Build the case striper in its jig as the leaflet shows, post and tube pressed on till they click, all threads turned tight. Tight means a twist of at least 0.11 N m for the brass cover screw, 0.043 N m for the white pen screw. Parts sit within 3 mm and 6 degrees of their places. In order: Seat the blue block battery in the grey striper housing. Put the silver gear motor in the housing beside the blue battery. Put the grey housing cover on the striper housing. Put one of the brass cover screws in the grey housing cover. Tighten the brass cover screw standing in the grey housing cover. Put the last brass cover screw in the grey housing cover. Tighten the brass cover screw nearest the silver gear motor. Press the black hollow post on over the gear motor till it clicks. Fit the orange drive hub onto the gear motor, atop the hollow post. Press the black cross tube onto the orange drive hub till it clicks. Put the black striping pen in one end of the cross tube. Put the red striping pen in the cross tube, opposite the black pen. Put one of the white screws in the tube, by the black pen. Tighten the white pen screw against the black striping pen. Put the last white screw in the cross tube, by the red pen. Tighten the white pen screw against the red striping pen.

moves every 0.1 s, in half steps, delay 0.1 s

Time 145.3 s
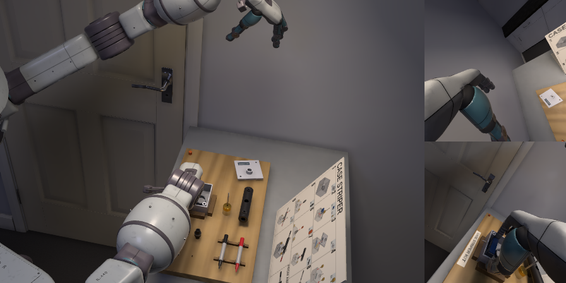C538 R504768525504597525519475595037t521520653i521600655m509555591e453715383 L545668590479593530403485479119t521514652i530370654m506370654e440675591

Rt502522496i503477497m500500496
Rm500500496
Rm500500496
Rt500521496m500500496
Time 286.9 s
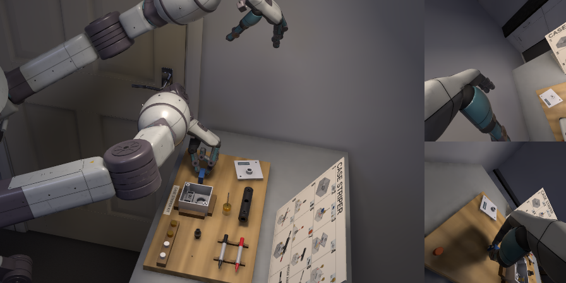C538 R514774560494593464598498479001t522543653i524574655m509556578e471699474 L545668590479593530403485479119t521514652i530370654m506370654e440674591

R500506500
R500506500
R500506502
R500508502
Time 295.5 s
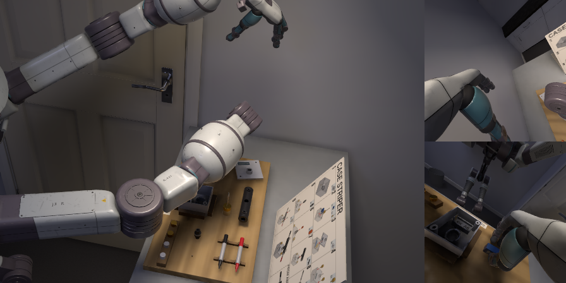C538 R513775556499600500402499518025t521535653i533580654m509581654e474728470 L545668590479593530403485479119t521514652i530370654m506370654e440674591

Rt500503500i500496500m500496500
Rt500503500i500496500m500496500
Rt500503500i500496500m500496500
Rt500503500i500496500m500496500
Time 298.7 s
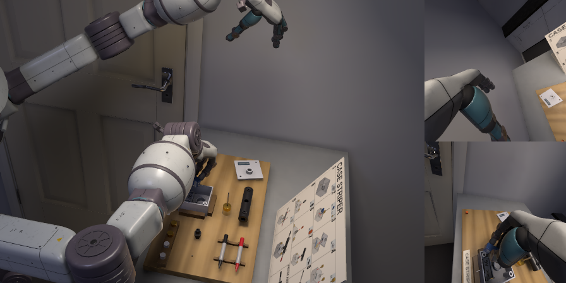C538 R508760537486599504577508563011t522541653i534573654m509574654e464700407 L545668590479593530403485479119t521514652i530370654m506370654e440675591

R494500477488580508500e499452536
R496500479489574506500e501454541
R497500481489566506500
R497502483489558506500
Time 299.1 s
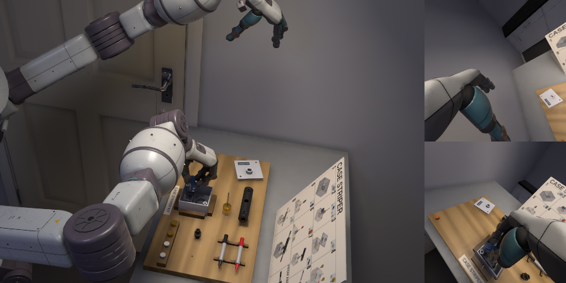C538 R507760532483598506598516513011t522541653i534573654m509574654e463690412 L545668590479593530403485479119t521514652i530370654m506370654e440674591

R496508487489546504500
R498514489491534504500
R499512494493518503500
hold
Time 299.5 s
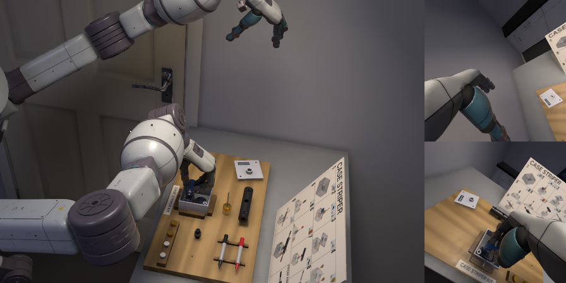C538 R506762530481598506596519482011t522541653i534573654m509574654e464687419 L545668590479593530403485479119t521514652i530370654m506370654e440675591

hold
R498500502500500500500
hold
R500500500
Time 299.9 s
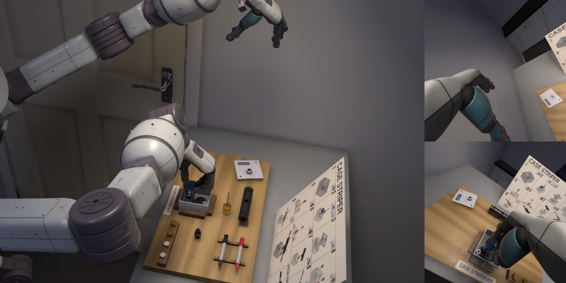C538 R506762529481598505596519481011t522541653i534573654m509574654e465687420 L545668590479593530403485479119t521514652i530370654m506370654e440674591

hold
R500508498503500507500e500502498
R500520498504500513500
R502526498504500513500
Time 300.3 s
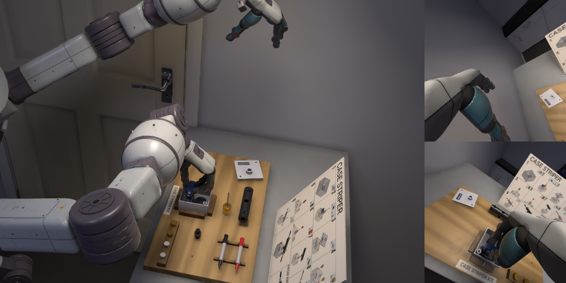C538 R506763529479597506596522481011t522541653i534573654m509574654e465687420 L545668590479593530403485479119t521514652i530370654m506370654e440674591

R502524500504500511500
R502518500
R500514498
R500508498
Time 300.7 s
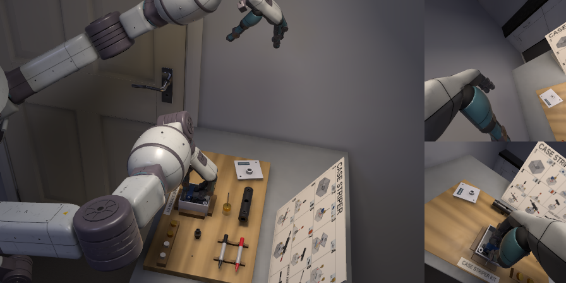C538 R506768529473596508594529482011t522541653i534573654m509574654e466691419 L545668590479593530403485479119t521514652i530370654m506370654e440674591

R502506500
R502506500
R500506500
R500504500
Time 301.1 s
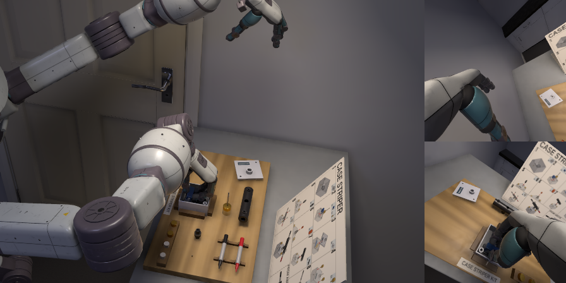C538 R506769529473596508594528482011t522541653i534573654m509573654e466692419 L545668590479593530403485479119t521514652i530370654m506370654e440674591

R498506500
hold
hold
R500502500
R500500500t502516495i498492497m500494498
R502500500
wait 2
R502502498
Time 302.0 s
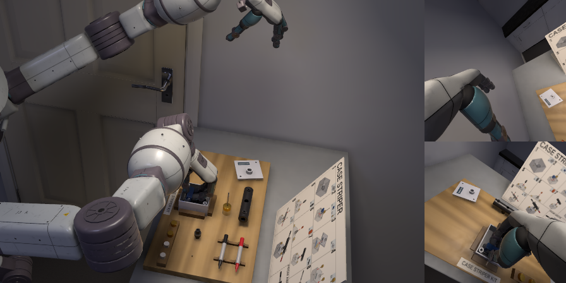C538 R506769529473596508594528482011t522541653i533573654m509573654e466692419 L545668590479593530403485479119t521514652i530370654m506370654e440674591

R500504498
R500506500
R500506500
hold
hold
R500502500
R500500500
R500500500
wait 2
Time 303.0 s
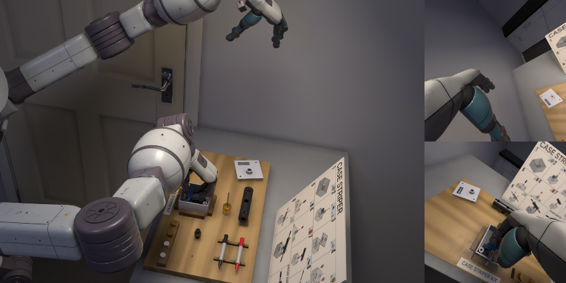C538 R506769529473596508594528482011t522541653i533573654m509573654e466693419 L545668590479593530403485479119t521514652i530370654m506370654e440674591

R500502500
R498504500
R498506500
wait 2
R498508500
R500508500498500500500
R500510500e499494504
R500510500498500498500
hold
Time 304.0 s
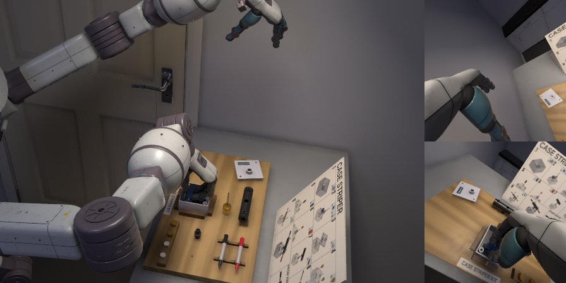C538 R506769529473596508594528482011t522541653i533573654m509573654e466692419 L545668590479593530403485479119t521514652i530370654m506370654e440674591

hold
hold
R500506500t501512496i500495498m499496498
R502500500t500504499i500498500m500499500
R502496498t500499500i499500500m501500500
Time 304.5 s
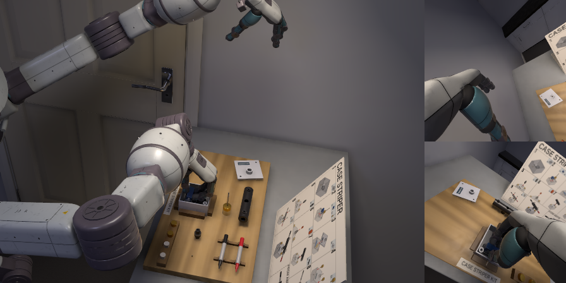C538 R506769529474596508595527482012t522541653i534573654m509573654e466691419 L545668590479593530403485479119t521514652i530370654m506370654e440674591

R504494499i499501500m500501500
R502486500
R500480500t500500499i500502500m500502500
R494480501t500499500i501503500m500503500
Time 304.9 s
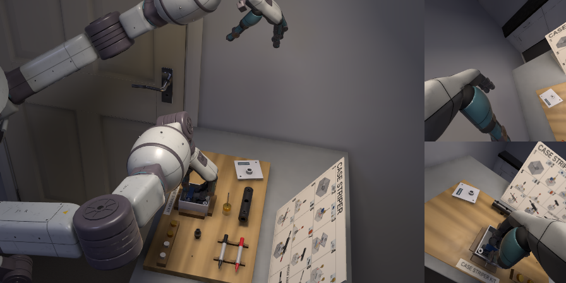C538 R507767529474596508595527482014t522539653i533574654m509574654e466691419 L545668590479593530403485479119t521514652i530370654m506370654e440674591

R489486502498500500500m500503500
R483490505498500502500i501502500
R479492506498500502500
R475494504498500502500i500501500
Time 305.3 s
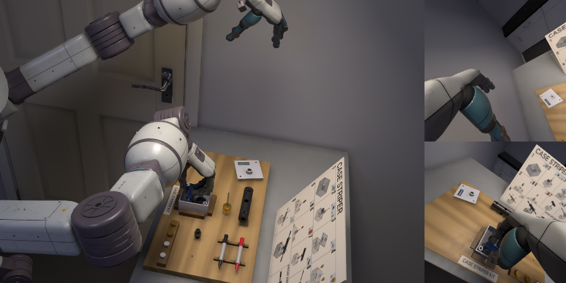C538 R504764530474596507594527481019t522538653i534577654m509577654e465689420 L545668590479593530403485479119t521514652i530370654m506370654e440674591

R477494504496500501500
R485496503
hold
Rm500501500
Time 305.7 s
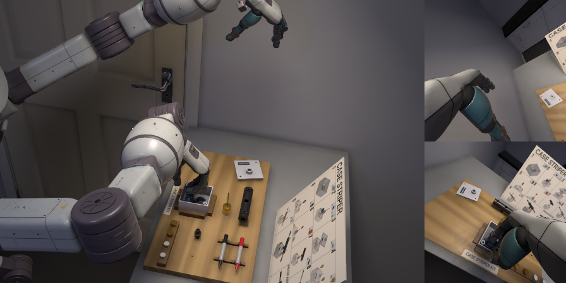C538 R500763530473596505594527481019t522538653i534578654m509577654e465688421 L545668590479593530403485479119t521514652i530370654m506370654e440674591

hold
hold
R500506500502498500500e498498498
R498512502
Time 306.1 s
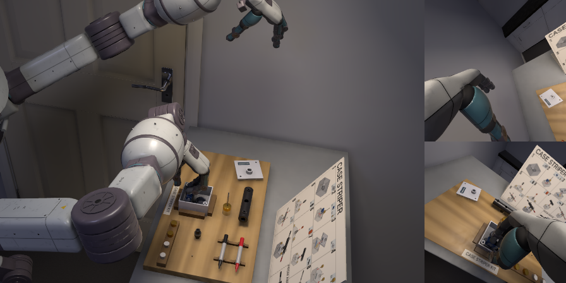C538 R500763530473596505594527481019t522538653i534578654m509578654e465688421 L545668590479593530403485479119t521514652i530370654m506370654e440674591

R498514502
R496512501
R494516501i500501501
R492518501i501503501
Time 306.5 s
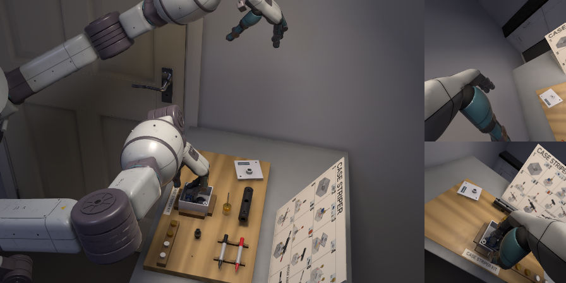C538 R500765531474596506595527482018t522538653i533575653m509578654e465688421 L545668590479593530403485479119t521514652i530370654m506370654e440674591

R494518501i501505502
R496522501m500501501
R496528501i501507502
R498530500i501509503m500502502
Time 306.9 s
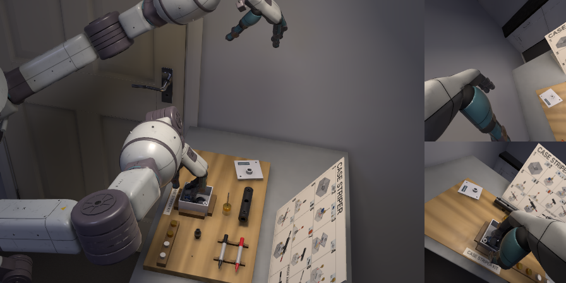C538 R499766531474596506595526482016t522538653i533573653m509576653e466689421 L545668590479593530403485479119t521514652i530370654m506370654e440675591

R498528500i502510503
R498526500i502512504m500504503
Ri502513504m501505503
Ri502514504m501506503
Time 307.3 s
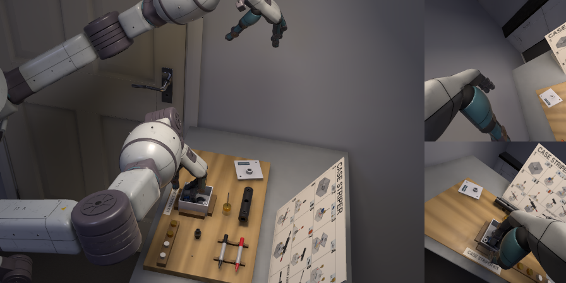C538 R499767531475597505595526482015t522538653i533572653m509575653e466689421 L545668590479593530403485479119t521514652i530370654m506370654e440675591

Ri502516504m501507503
R500526500i503516504
R502526498i503517504m501508504
R504526499i503518504
R507526497i503519504m501508504
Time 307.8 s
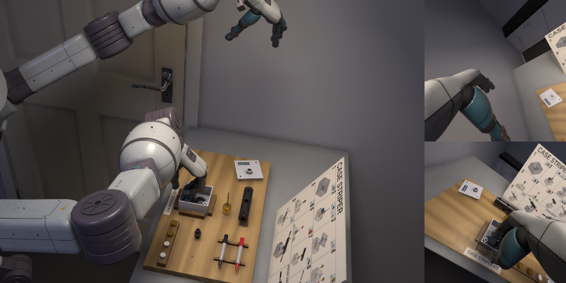C538 R499767531475597505595526482016t522538653i533573653m509576653e466689421 L544667590479593530403485479119t521514652i530370654m506370654e440675591

Ri503520504m500509504
R509526497i503521504
Ri503522504m500510504
Ri503523504m501510504
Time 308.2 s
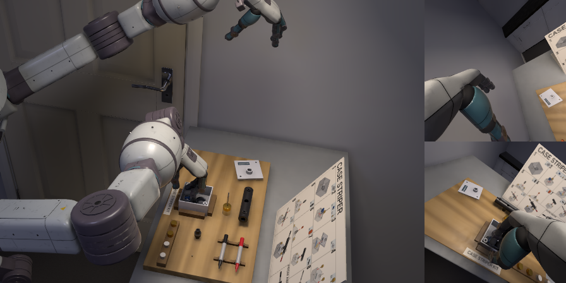C538 R499767531474597505595526482016t522538653i533574653m509576654e466689421 L544667590479593530403485479119t521514652i530370654m506370654e440675591

Ri504524504
Ri504524504m501510503
R505524497t500499500i504526504m501512503
R509502497502494500500t500495500i504531503m501516503e496494491
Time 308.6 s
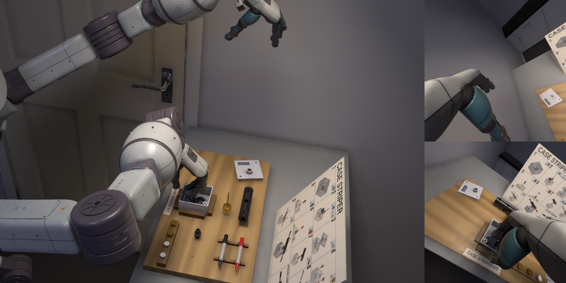C538 R500767531474596505595526482017t522538653i533575654m509577654e466690421 L544667590479593530403485479119t521514652i530370654m506370654e440675591

R513478496505486497500t500492500i503534502m500519502
R524472492505476495500i503530500m500515501
R530470491507466493500i499496499m500498499
R537474488510454490500i498481499m500491498
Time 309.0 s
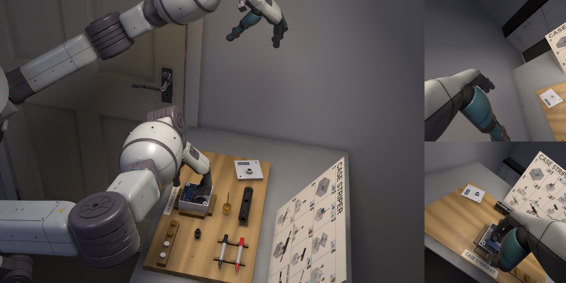C538 R502763530476597505597524491050t521531653i536608656m509596657e464688417 L546668590479593530403485479119t521514652i530370654m506370654e440675591

R541476485512446488500i498480499m500490498e486526441
R548480482513442486500i499489499e484528440
R552482483511440486500e487534447
R554486483511438486500e490540453
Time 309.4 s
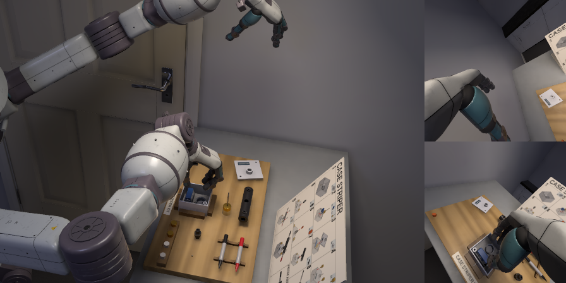C538 R511758527482598504595516528037t521530653i534588655m509586655e462693407 L545668590479593530403485479119t521514652i530370654m506370654e440674591

R554484483511438486500
R550490485508440487500
R550490485506440487500
R547494486504444487500e505542493
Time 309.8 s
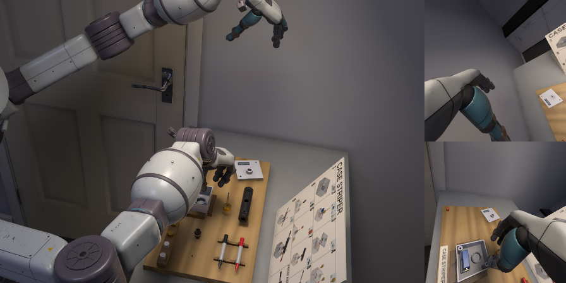C538 R522755524490599504575504566036t521530653i534586655m509586655e461701399 L545668590479593530403485479119t521514652i530370654m506370654e440675591

R543496485504448489500e508534501
R537498488502454490500
R532498492502462490500
R519500495501476494500
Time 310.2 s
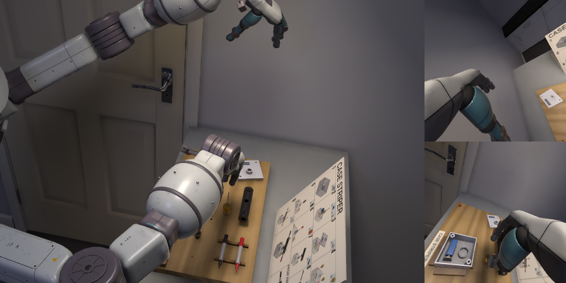C538 R531754521497600505546497589036t521530653i534586655m509586655e462708400 L545668590479593530403485479119t521514652i530370654m506370654e440674591

hold
hold
hold
R500516498498500498500
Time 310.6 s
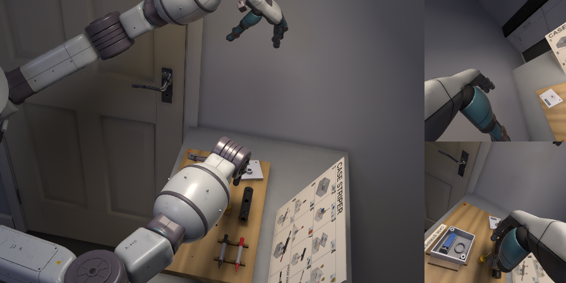C538 R533754521499600505536495593036t521530653i534586655m509586655e463711401 L545668590479593530403485479119t521514652i530370654m506370654e440674591

R500532498499500496500
R500544498
R500544498e499514494
R500546498498502500500e499510496
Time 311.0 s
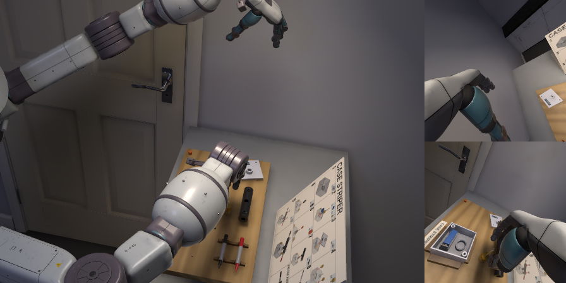C538 R533759520501600504536495593036t521530653i534586655m509586655e463713400 L545668590479593530403485479119t521514652i530370654m506370654e440674591

R500544498e499514496
R500542500e500518498
R498542500e500518498
R500534500e500516498
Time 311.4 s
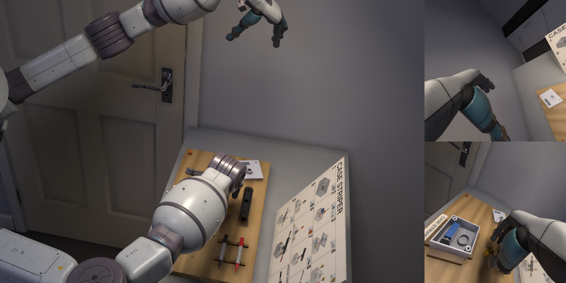C538 R533768520501600504536496593036t521530653i534586655m509586655e463716399 L545668590479593530403485479119t521514652i530370654m506370654e440674591

R500524500e500514498
R500516500e500506500
hold
hold
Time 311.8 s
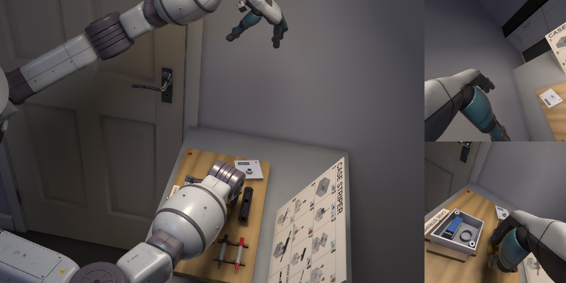C538 R533774520501600503536496593036t521530653i534586655m509586655e463719399 L545668590479593530403485479119t521514652i530370654m506370654e440675591

R498502500
hold
hold
Rt500501500i500496500m500496500
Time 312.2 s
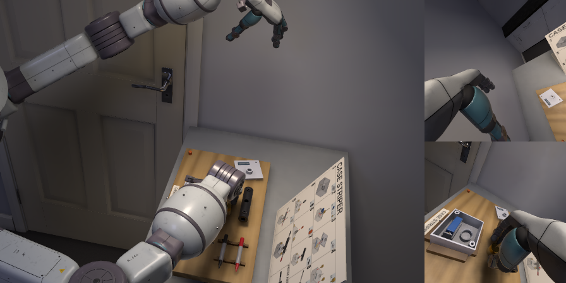C538 R533774520501600504536496593036t521530653i534586655m509586655e463719399 L545668590479593530403485479119t521514652i530370654m506370654e440674591

Rt500503500i500494500m500495500
R498500500i499494500m500495500
Rt500504500i499494500m500495500
Rt500504500i500494500m500495500
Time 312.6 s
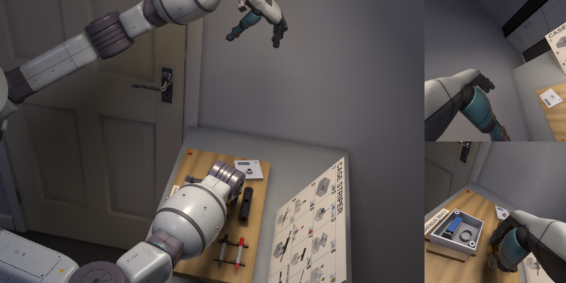C538 R533773520501600504536496593029t522532653i534581655m509581655e463719399 L545668590479593530403485479119t521514652i530370654m506370654e440674591

Rt500504500i500494500m500495500
Rt500504500i500494500m500494500
Rt500504500i500499500m500494500
Rt500503499i500497499m499498499
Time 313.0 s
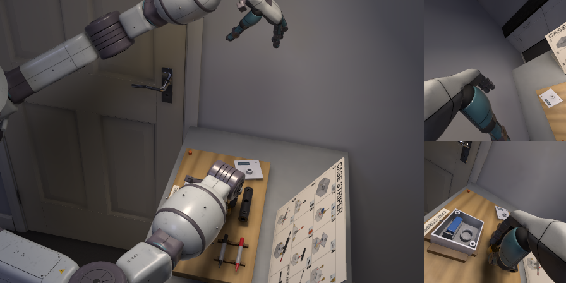C538 R533774520501600504536496593018t522536653i534574655m509575655e463719399 L545668590479593530403485479119t521514652i530370654m506370654e440674591

Rt500509498i499494498m499497498
Rt501512497i499493498m499495497
Rt501512497
R500490500t501513497i499492498m500494498
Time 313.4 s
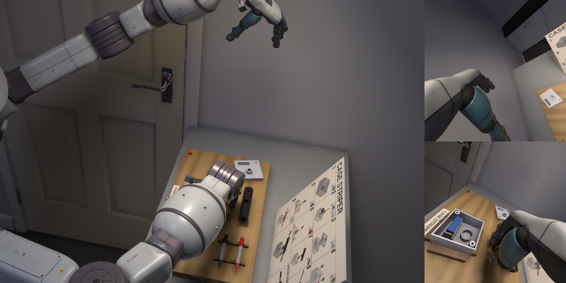C538 R533774520501600504536496593016t521537653i534573655m509574654e463719399 L545668590479593530403485479119t521514652i530370654m506370654e440674591

R500474500
R495458503500498500500
R485452505500496500500i498492497m500494497
R469454513500492500500t502515496i498491497m500493497
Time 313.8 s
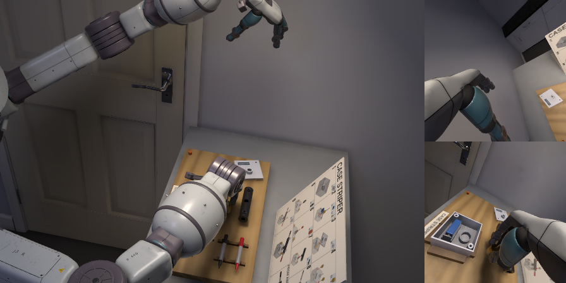C538 R533769520501600504536496593015t521538653i534573655m509574655e463717399 L545668590479593530403485479119t521514652i530370654m506370654e440674591

R454458516500488500500t502517495m499492497e496476497
R441468522500486500500t502518495i498491497
R433480524500484500500
R437494523500484502500
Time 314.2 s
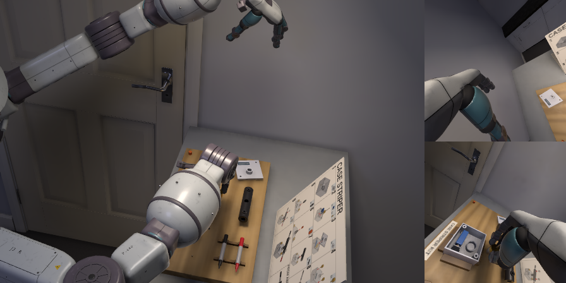C538 R525761523502600504529496596014t521538653i534572655m509573655e462713398 L545668590479593530403485479119t521514652i530370654m506370654e440674591

R450506517500486502500
R468510510
R485506505502496500500
hold
